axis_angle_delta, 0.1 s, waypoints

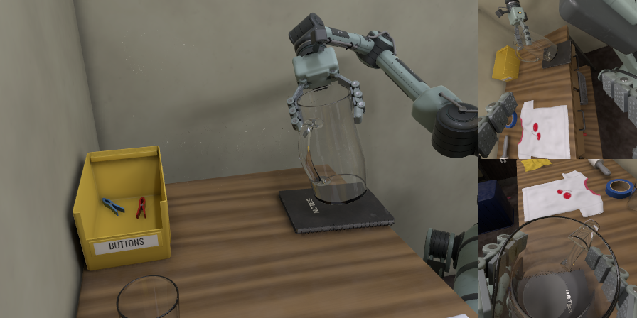R 337 -417 217, 67 50 -55, 41 -86 -29, 95. L 342 26 411, -21 -75 -63, -73 55 -41, 116. Camera 1000 -213 476, -77 -46 -44, -51 86 0

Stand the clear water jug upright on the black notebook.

right position: -3.0 2.6 -1.7; rotation: -0.78 -0.53 0.33 14.6; gripper: 8.6
left position: 0.0 0.0 0.0; rotation: -0.32 -0.79 0.52 0.1
